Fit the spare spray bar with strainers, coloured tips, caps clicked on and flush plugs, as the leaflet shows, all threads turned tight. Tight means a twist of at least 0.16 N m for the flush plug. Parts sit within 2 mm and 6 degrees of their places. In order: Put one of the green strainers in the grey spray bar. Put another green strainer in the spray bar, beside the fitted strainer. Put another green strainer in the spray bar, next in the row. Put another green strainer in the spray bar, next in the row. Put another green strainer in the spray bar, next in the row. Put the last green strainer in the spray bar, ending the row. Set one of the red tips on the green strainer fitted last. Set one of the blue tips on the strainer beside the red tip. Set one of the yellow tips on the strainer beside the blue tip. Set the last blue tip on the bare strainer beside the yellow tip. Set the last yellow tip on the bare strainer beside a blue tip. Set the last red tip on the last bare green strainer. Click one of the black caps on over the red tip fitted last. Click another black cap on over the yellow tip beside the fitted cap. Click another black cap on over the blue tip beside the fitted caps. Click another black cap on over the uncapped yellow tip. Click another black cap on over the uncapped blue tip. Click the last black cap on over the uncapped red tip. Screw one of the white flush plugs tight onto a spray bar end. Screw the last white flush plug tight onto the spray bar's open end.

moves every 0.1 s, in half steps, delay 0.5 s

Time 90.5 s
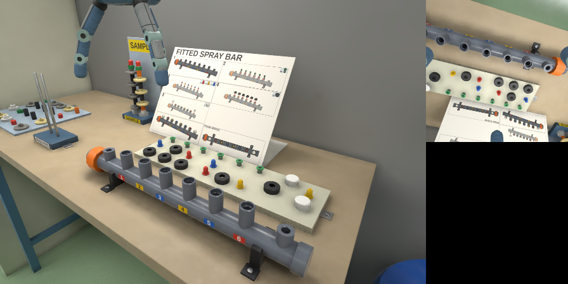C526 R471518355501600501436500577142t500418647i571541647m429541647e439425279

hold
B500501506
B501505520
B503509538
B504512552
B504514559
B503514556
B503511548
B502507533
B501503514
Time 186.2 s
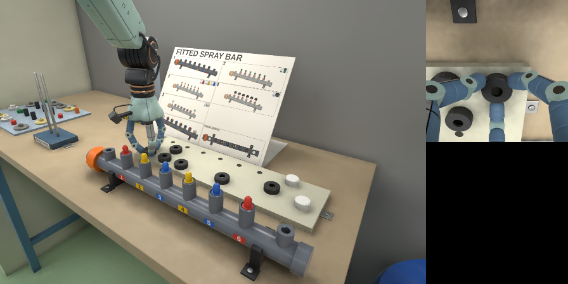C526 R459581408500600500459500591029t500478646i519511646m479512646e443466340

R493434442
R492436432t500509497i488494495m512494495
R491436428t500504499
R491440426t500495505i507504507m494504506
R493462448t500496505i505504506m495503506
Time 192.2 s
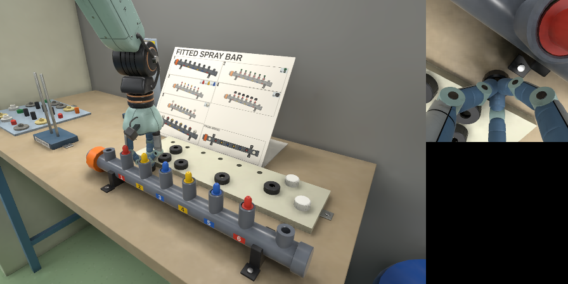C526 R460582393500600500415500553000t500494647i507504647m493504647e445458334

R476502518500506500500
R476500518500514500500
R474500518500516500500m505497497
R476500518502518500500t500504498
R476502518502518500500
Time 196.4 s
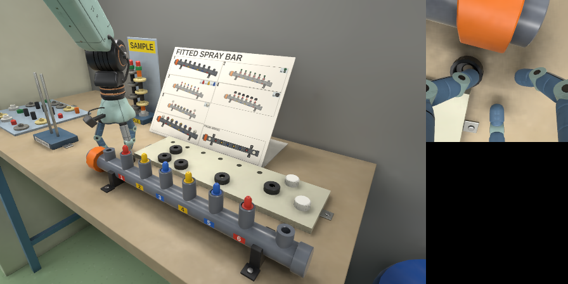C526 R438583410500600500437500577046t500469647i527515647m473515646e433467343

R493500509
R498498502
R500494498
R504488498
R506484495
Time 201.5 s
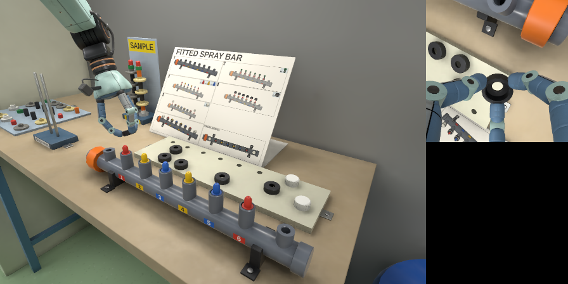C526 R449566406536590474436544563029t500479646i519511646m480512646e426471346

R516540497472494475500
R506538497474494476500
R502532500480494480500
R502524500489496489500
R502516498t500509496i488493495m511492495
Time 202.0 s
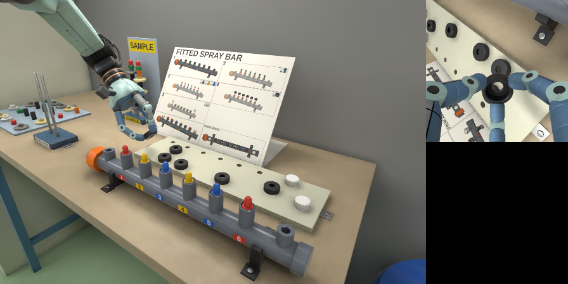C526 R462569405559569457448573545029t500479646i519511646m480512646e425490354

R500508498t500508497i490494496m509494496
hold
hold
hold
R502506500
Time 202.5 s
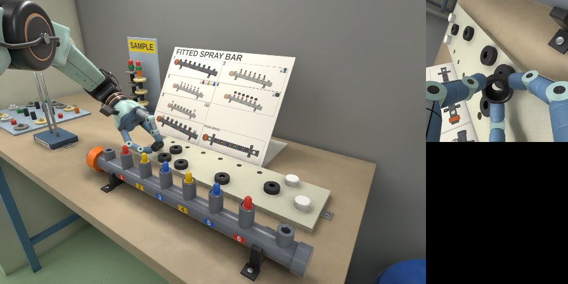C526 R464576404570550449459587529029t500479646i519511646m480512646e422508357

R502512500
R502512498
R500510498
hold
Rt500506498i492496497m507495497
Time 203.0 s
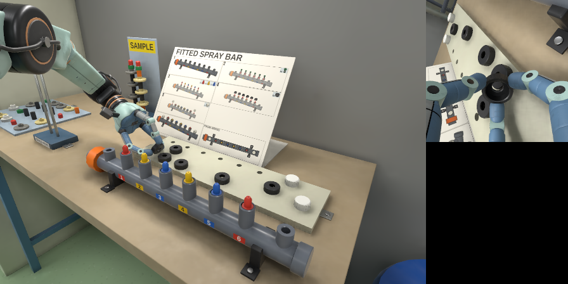C526 R464577404570550449459587529029t500478646i520511646m480512646e422509357

Rt500502499i497499499m502499499
R500498500t500499500i501501500m499501500
Rt500497500i503502500m497502500
Rt500495500i504502500m496502500
Rt500494500i505503500m495503500
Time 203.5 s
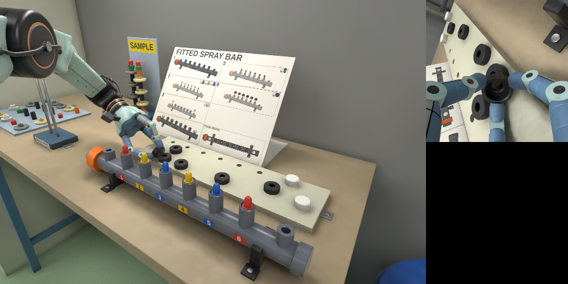C526 R464579404570550449459587529030t500478647i520511646m480512646e422510357

Ri503502500m498501500
hold
hold
R494496505
R487490509
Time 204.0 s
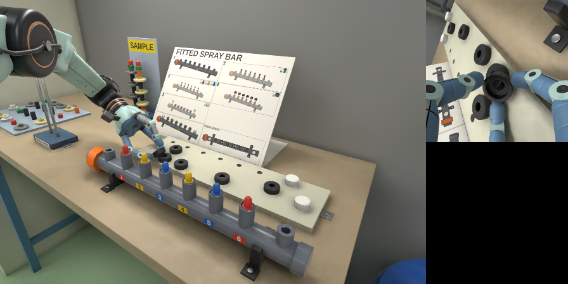C526 R464579404570550449459587529040t500473647i524514647m475514646e422510357

R481486514
R479484514t500505500i496498500m503498501
R487486509502500500500
R496486504504500504500t500506500i496497500m504498500
R502484502511500515500t500506500i495497500m505497500
R502480500518500526500t500506500i491495500m510494500
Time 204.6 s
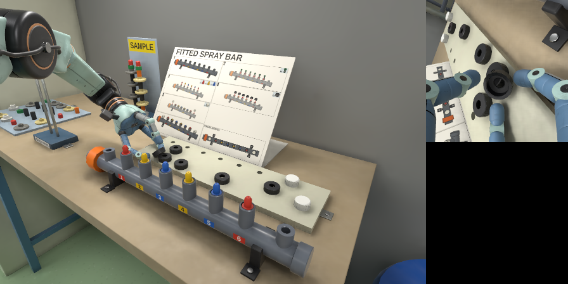C526 R462578405570550449459587529043t500470647i525515647m475515646e420511358

R502474496521502530500t500506500i495498500m504497500
R504470496523502532500t500506500i491495500m508495500
R504468498523500532500t500506500i495497500
R508464495523500532500t500506500i495497500m505497500
R515468491523500532500t500506499i495497499m506497499
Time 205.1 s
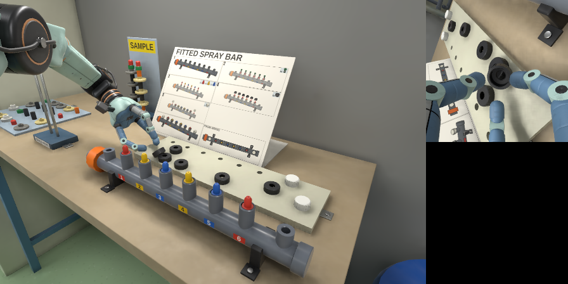C526 R460574407566558453453581534029t500479647i520511647m479512647e422500356

R523474486523500532500t500506500i495497500m506497500
R526486482523500532500t500505500i495497500
R528496481523502534500t500505500i495497500m505497500
R525506484521502532500t500503499i496497498m505497498
R519512488521500532500t500505497i494496496m507496496
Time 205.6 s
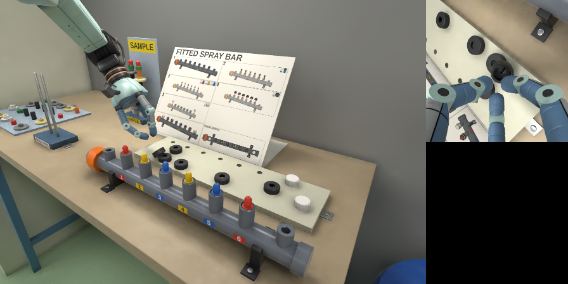C526 R461566406545583468433556549009t500488647i511506647m489506647e430473347

R511516491523500532500t500506497i493496496m507496496
R506516495523500530500
R502512498514500519500t500505498
R500510500507500509500
hold
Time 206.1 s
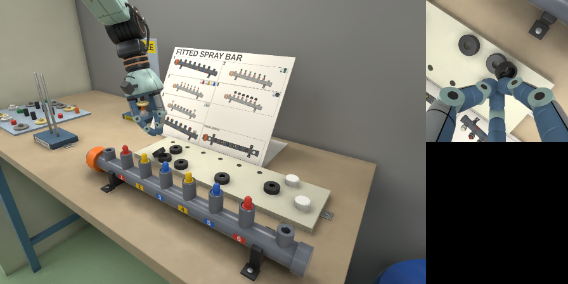C526 R467565402518597487421522557000t500492647i507504648m493504648e441460336

hold
hold
R517506486
R530512477
R528516479
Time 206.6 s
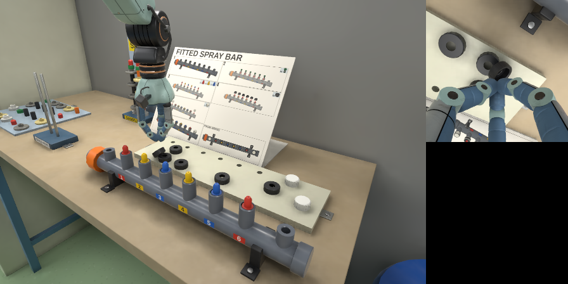C526 R467569402500600500419500559000t500493647i506504647m494504648e446457333

R517520486
R507524493
R504526498
R502520500i494497497m506497497
R500514500
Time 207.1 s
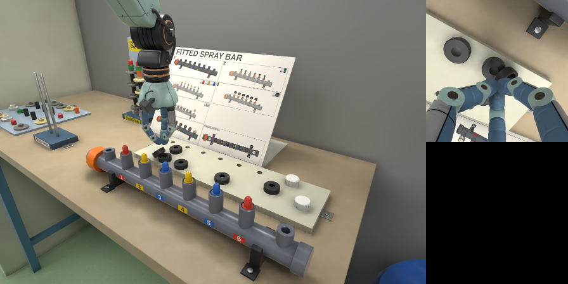C526 R472571399500600500419500559000t500493647i506504647m494504648e449457332

R500508500t500504498
hold
R500502502
hold
hold
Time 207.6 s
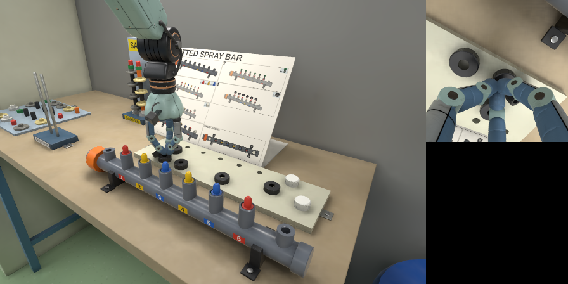C526 R473576397500600500419500559000t500493647i506504647m494504648e450460334

hold
R496500500
R494500503
R494500505
R496498504
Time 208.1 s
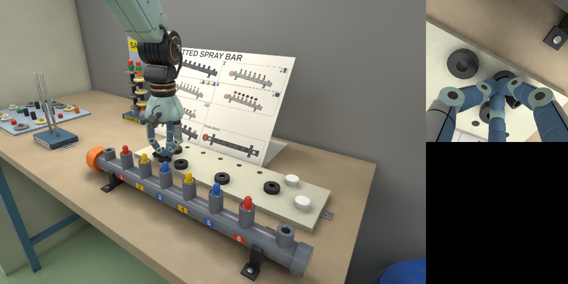C526 R473577397500600500419500559000t500493647i506504647m494504648e450460334

R494498505
R492496505
R492496505
R492494505
R492494505
R493496507
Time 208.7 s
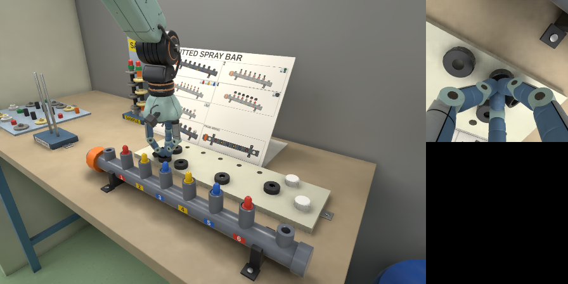C526 R472577398500600500419500559000t500493647i506504647m494504648e449460334

R491498507
R489498507
R489498509
R487498511m506497497
R485498511i495497497
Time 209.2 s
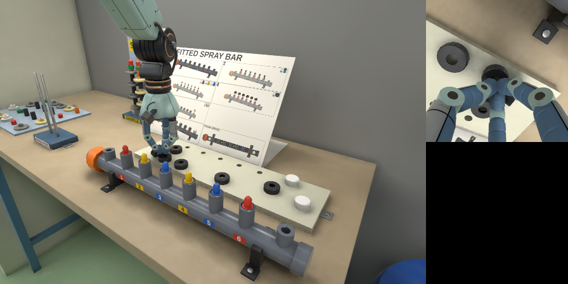C526 R470576400500600500419500559000t500493647i506504647m494504648e448460335

R485498509
R487498509
R487498509
R489498509
R491498507t500503498m505498497
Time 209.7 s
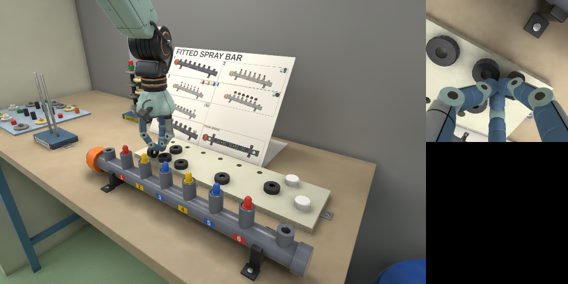C526 R467575402500600500419500559000t500493647i506504647m494504648e446461336

R492494505t500501498i497498497m503499497
R494488505t500497499i501500499m498501499
R492486505t500491500i507504500m493505500
R491488507t500493500i506503500m494504500
R485496511t500490500i510506500m491506500
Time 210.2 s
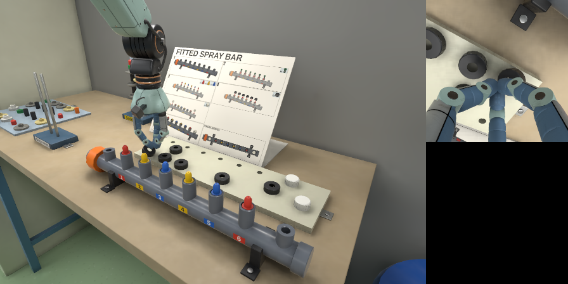C526 R463575405500600500419500559000t500493647i507504647m494504648e445461337

R481504514t500495500i506503500m495503500
R485506511t500490500i509505500m491505500
R490506505t500494500i505503500m494503500
Rt500489500i510506500m490505500
R500502500t500493500
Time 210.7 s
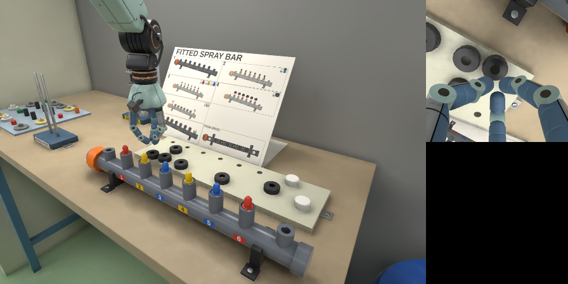C526 R461572406500600500419500559013t500485646i512507647m488508647e443461337

hold
hold
hold
hold
hold
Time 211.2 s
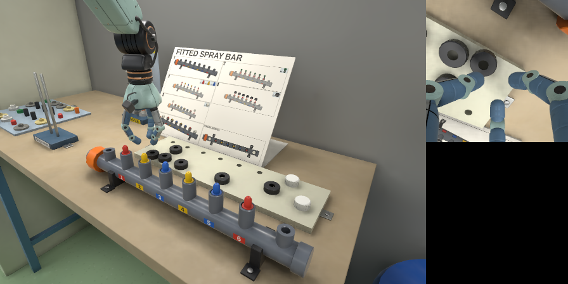C526 R458573408500600500419500559039t500472646i523513647m477514647e442462338

R502500498
R504502496500504500500
R505502493500518500500
R505500491500530500500
R507500491500536500500
R507502491500536500500
R507502489498536500500
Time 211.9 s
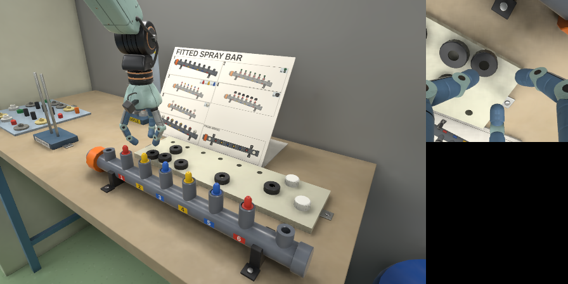C526 R458573408500600500420500560046t500469646i527516647m473516647e442462338

R507500489498536500500
R507500491500536500500
R505500493500536500500
R506500495500536498500
R504500496500532498500
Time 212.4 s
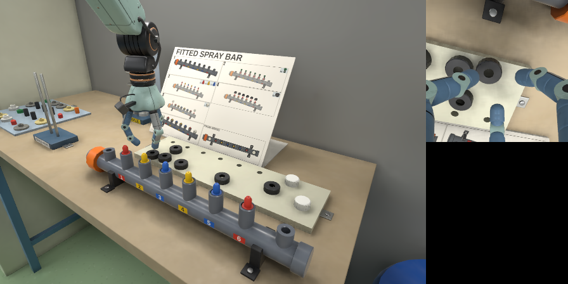C526 R460574405500600500443500582046t500469646i527516647m473516647e443461337

R502500498500520500500
hold
hold
hold
R500518498
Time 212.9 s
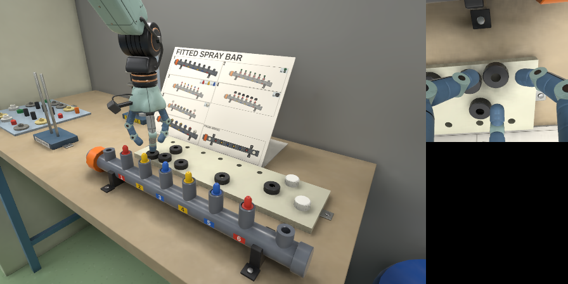C526 R462574403500600500473500596046t500469646i527516647m473516647e444460336

R500532498
R500534500
R500528500
R500516500
R500504500
hold
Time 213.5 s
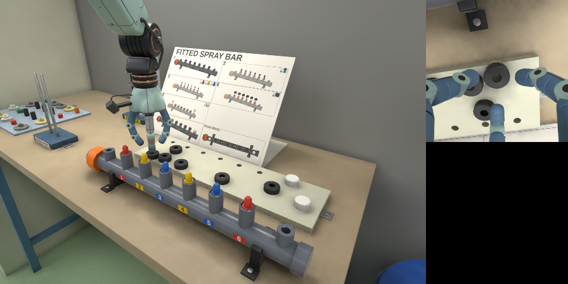C526 R462576403500600500476500597046t500469646i527516647m473516647e444461337

Rt500505500i496497500m505497500
hold
Ri496498500
Rt500505500i495498500m505497500
Ri495498500m505497500
Rt500504500i496497500m505497500
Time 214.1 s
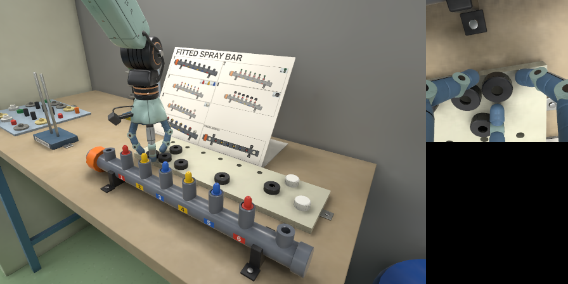C526 R462581403500600500475500597046t500469646i527516647m473516647e445463338

Rt500502500i498498499m503498499
Rt500506497i492495496m508495495
Rt500511495i486492493m514492492
Rt500512494i485492492m515491492
Ri485492493
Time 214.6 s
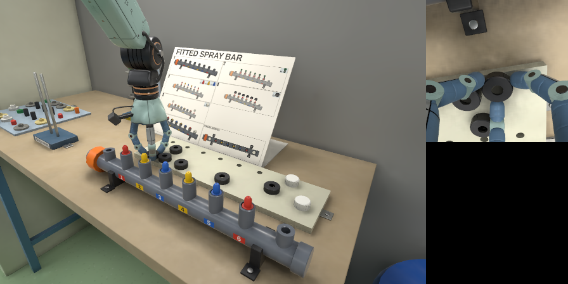C526 R462581403500600500475500597032t500476647i521512647m480512647e445463338

hold
hold
R500482498500498500500t500511496
R499460494500496500500
R494438474500494500500
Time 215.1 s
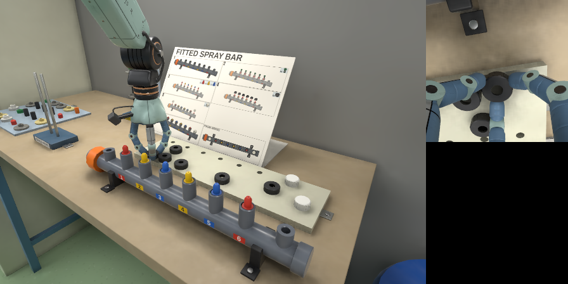C526 R462581403500600500475500597028t500478646i520511646m481511646e445463338

R488426453500492500500
R484420435500490500500
R481422427498488500500
R481434421498490500500
R481448419498490500500
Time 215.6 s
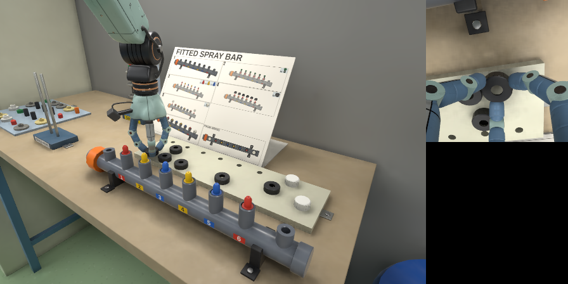C526 R462575402500600500473500596028t500478646i520511646m481511646e444457334

R484472431498490502500
R487490449498490502500
R493500472
hold
hold
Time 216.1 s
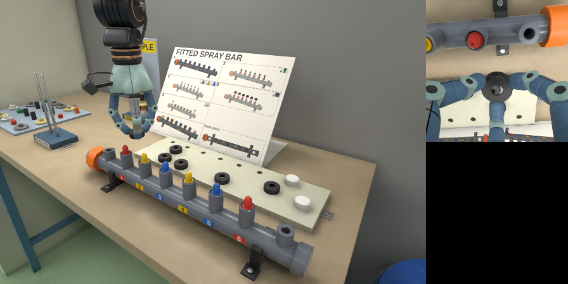C526 R457556383501600501465499594028t500478646i520511646m481510646e439438315

hold
R500518502492500501500i487491493m514493493
R500534504486500501500
R500538504490500501500
R500532502
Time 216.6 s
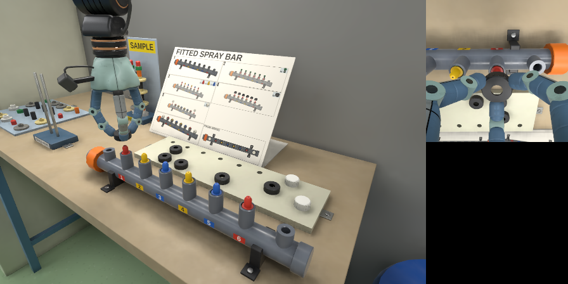C526 R455553374500600500460500591028t500478646i520511646m481510646e438435309

R500528498
R500524498
R500522500
R500520500
R500516500
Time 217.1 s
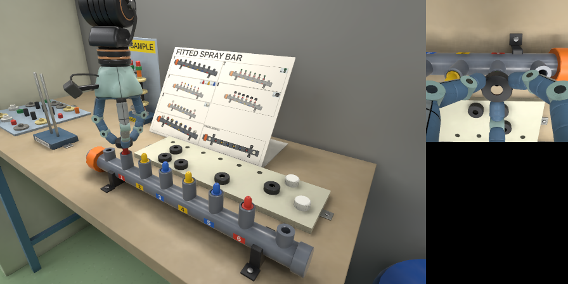C526 R455560375499600493459506591028t500478646i520511646m482511646e439440316

R500518500t500512495i486493494m513493495
R500518500
R500512500
R500502500t500511495i485493494m514492494
R500492500
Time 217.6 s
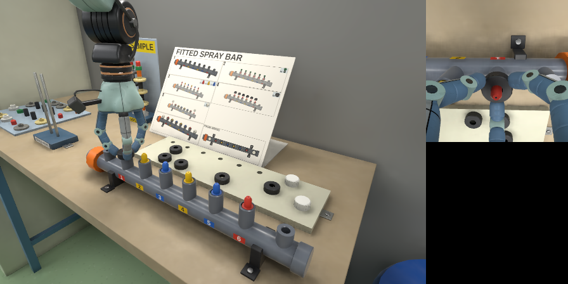C526 R455565374499600494460505591028t500477646i520511646m482511645e440442319

R498492500
hold
hold
R500496500t500509497i489494495m511493495
Rt500503499i496498498m504498498
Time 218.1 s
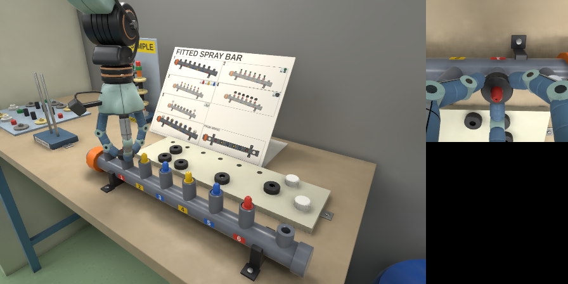C526 R455565374499600494459505591029t500477646i520511646m482511646e440442319

Rt500499500i501501500m499501500
Rt500497500i503502500m497502500
Rt500495500i504502500m496502500
Rt500494500i504503500m494503500
Rt500497500
hold
R500496500
R500478500500504498500
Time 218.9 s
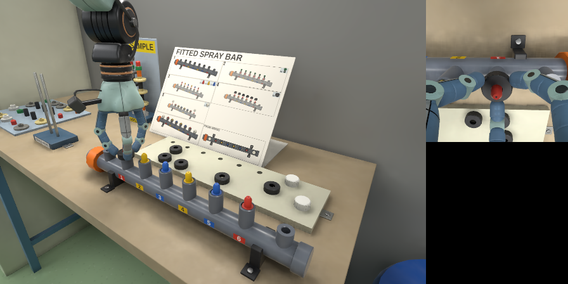C526 R455565374499600494459505591034t500475646i522512646m479512646e440441318

R505462506500508498500t500499500
R521466530502518500500
R537486557504528500500i501500500m499500500
R545520570504530500500
R545548570504532498500
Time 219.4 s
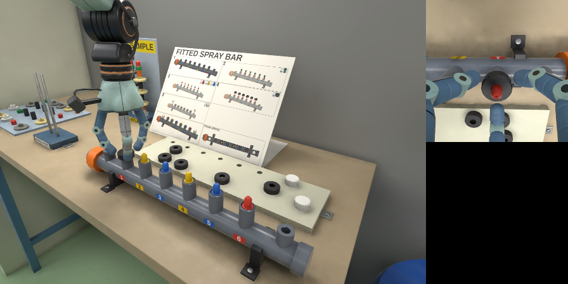C526 R455564374499600494460506591044t500470646i526515646m474515647e440441317

R542560564504532498500
R537558557506532497500
R530548545506532497500
R521534530506530497500
R509518515504520498500
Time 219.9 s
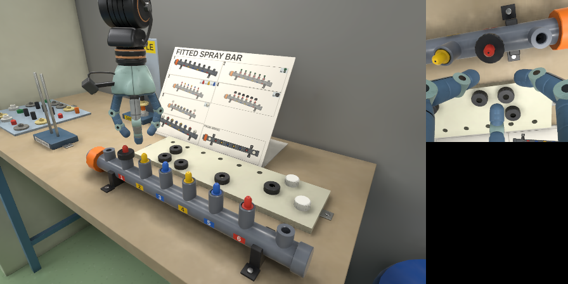C526 R463561387499600496480504598045t500470646i526515646m473515647e444448325

R502506504
hold
hold
R500516500
R500532498
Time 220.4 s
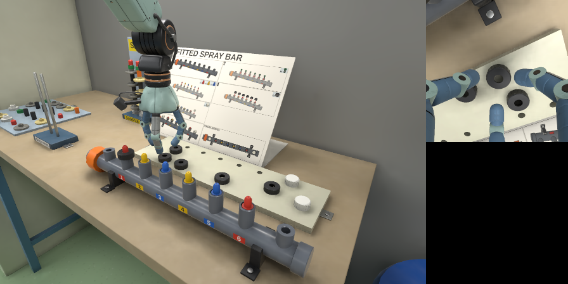C526 R471574399500600499509501600045t500470647i527515646m473515647e448459334

R500536498
R500528500
R498516498
hold
R500500500
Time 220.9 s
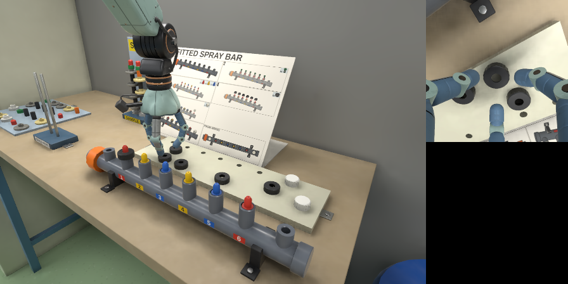C526 R471576399500600500510500599045t500470647i527515646m473515647e449461335

Rt500505500i496498500m504498500
hold
Rt500505500i496498500m504498500
Rt500505500i496498500m504498500
Rt500505500i496498500m504498500
